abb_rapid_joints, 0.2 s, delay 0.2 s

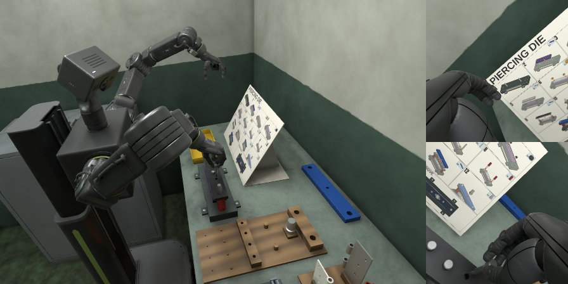R joints 138 32 -119 137 78 -69 104, 403 -78 160, 1 -3 -100, 100 -1 1, 4, tips 13 30 104, 21 45 105, 5 48 105, -9 36 47, -18 35 43. L joints 150 62 -121 99 -81 79 -148, 500 329 334, 0 0 -100, -100 0 0, 65, tips 13 0 104, 20 -78 105, 5 -78 105, -8 -34 56, -18 -33 50. Torso joints 610. Base. Camera 312 -739 680, 12 83 -54, 98 -19 -9
T_ROB_R: MoveAbsJ [137.8,31.7,-119.3,136.9,78.4,-69.1,104.5], vmax, fine, tool0;
T_ROB_R: g_MoveTo 3.8;
T_ROB_R: Set_thumb [12.6,29.9,104.1];
T_ROB_R: Set_index [20.6,44.6,105.2];
T_ROB_R: Set_middle [5.0,48.1,105.3];
T_ROB_R: Set_ring [-8.7,35.7,46.8];
T_ROB_R: Set_little [-18.3,35.2,43.1];
T_ROB_L: MoveAbsJ [150.3,62.3,-120.5,98.5,-80.7,79.0,-147.6], vmax, fine, tool0;
T_ROB_L: g_MoveTo 65.0;
T_ROB_L: Set_thumb [12.6,-0.5,104.4];
T_ROB_L: Set_index [20.5,-78.2,105.2];
T_ROB_L: Set_middle [5.0,-78.0,105.0];
T_ROB_L: Set_ring [-8.5,-33.7,55.5];
T_ROB_L: Set_little [-17.9,-32.9,50.0];
Set_torso [610.0];
Set_base [0.0,0.0,0.0];

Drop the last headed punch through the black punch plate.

T_ROB_R: MoveAbsJ [137.1,30.9,-119.8,137.4,77.5,-69.2,105.8], vmax, fine, tool0;
T_ROB_R: g_MoveTo 0.0;
T_ROB_R: Set_thumb [13.8,40.3,101.0];
T_ROB_R: Set_index [18.4,39.1,102.7];
T_ROB_R: Set_middle [4.9,42.1,102.2];
T_ROB_R: Set_ring [-8.9,35.9,46.4];
T_ROB_R: Set_little [-18.0,35.2,43.2];
T_ROB_L: MoveAbsJ [150.3,62.3,-120.6,98.6,-80.7,78.9,-147.6], vmax, fine, tool0;
T_ROB_L: g_MoveTo 65.2;
T_ROB_L: Set_thumb [12.7,0.1,104.4];
T_ROB_L: Set_index [20.4,-78.9,105.1];
T_ROB_L: Set_middle [5.1,-77.9,105.1];
T_ROB_L: Set_ring [-8.6,-33.6,54.9];
T_ROB_L: Set_little [-17.4,-33.0,49.3];
Set_base [0.0,0.1,0.0];
